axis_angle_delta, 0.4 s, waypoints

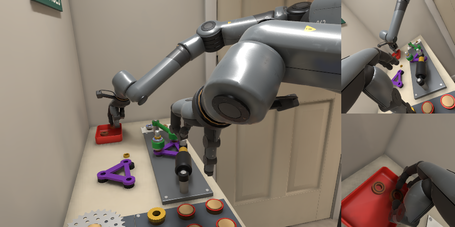R 733 -396 38, 12 4 -99, 25 -97 0, 14, tips 19 26 107, 26 67 111, 6 45 63, -14 44 56. L 517 149 183, 8 -32 -94, -25 91 -33, 96, tips 17 13 122, 29 -106 123, 6 -108 124, -13 -40 67. Base. Camera 602 582 395, -10 -95 -31, -99 12 -5

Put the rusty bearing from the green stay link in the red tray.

right position: 0.0 0.3 -2.7; rotation: -0.39 -0.92 -0.04 0.1; gripper: 0.0; thumb: 0.2 1.3 -0.6; index: -0.1 -1.5 -0.8; middle: 0.0 0.0 0.0; ring: 0.0 -0.1 0.0
left position: 0.0 0.0 0.0; thumb: 0.0 0.0 0.0; index: 0.0 0.1 0.0; middle: 0.0 0.0 0.0; ring: 0.0 0.0 0.0
base: 0.0 0.0 0.0
